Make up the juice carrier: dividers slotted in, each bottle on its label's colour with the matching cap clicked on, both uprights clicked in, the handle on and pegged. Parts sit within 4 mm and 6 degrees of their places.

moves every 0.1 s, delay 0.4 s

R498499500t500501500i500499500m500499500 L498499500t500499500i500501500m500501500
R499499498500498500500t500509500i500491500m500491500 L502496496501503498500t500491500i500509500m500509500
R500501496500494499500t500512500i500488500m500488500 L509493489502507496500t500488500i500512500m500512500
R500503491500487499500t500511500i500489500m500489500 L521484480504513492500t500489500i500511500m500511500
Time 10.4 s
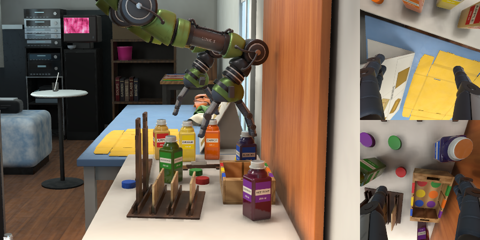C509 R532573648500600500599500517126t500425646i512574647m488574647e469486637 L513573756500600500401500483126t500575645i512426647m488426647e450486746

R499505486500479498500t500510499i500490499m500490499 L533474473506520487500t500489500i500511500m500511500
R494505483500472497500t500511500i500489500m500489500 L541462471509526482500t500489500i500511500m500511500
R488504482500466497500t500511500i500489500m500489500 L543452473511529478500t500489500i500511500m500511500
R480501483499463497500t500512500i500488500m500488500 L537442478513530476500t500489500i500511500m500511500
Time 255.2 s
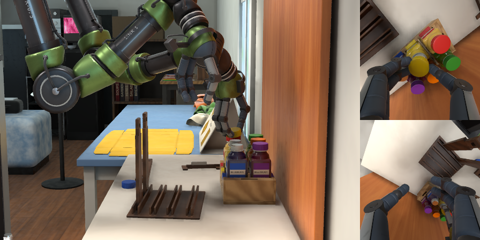C509 R509538566500600500438500578041t500470645i512528647m488529646e429534571 L534566620510599510572486568029t500523644i512476646m488476646e446525652

L499506501
L499506501t500481494i500518494m500518494
L500504502
L502502503
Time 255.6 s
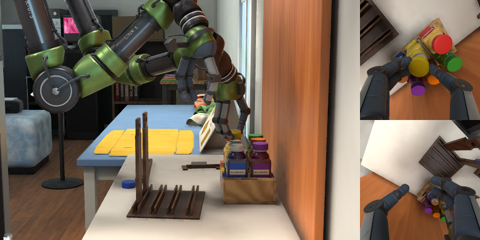C509 R509538566500600500438500578041t500470645i512528647m488529646e429534571 L534568619510599510572486568029t500523644i512476646m488476646e446525653

L503501503
L503500503499500500500
L501500503498500501500
L499500504497500502500
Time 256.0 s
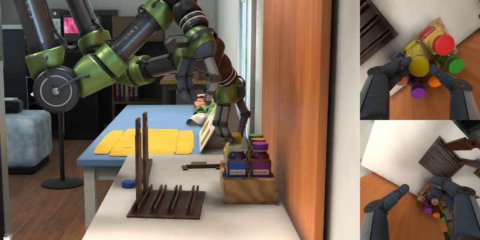C509 R509538566500600500438500578041t500470645i512528647m488529646e429534571 L534569620510599510572486568030t500523645i512477646m488477646e446526653

L499500503496500503500
L500500502495500505500
L502500501495500506500
L502500500494500507500
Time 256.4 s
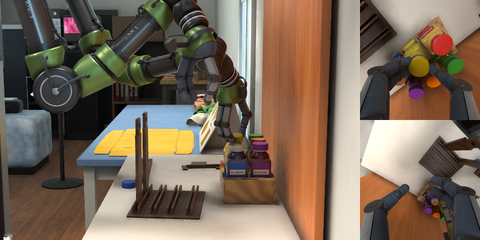C509 R509538566500600500438500578041t500470645i512528647m488529646e429534571 L535570620509599509572487568029t500523645i512477646m488477646e446525653

L501501501494501507500
L499502501493500507500
L498503502494500506500
L498504502495500505500
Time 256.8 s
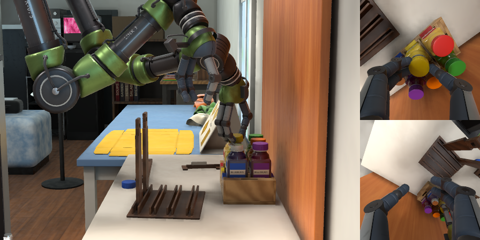C509 R509538566500600500438500578041t500470645i512528647m488529646e429534571 L535570621504600503573495568029t500523645i512477646m488477646e448525654

hold
hold
hold
hold
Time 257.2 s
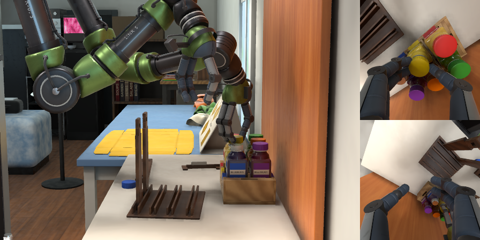C509 R509538566500600500438500578041t500470645i512528647m488529646e429534571 L535571621497600497573504568029t500524645i512477646m488477646e450524655

L499500501t500475490i500521492m500521492
L499502501t500471487i500524490m500524490
L499504501
L499505500m500524491
L499506500
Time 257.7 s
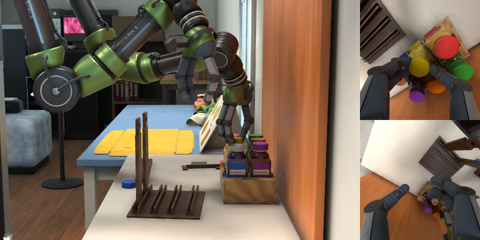C509 R509538566500600500438500578041t500470645i512528647m488529646e429534571 L535571621495600496573506568029t500523645i512477646m488477646e450524655

L499508501
L499510501
L499511501
L498512501
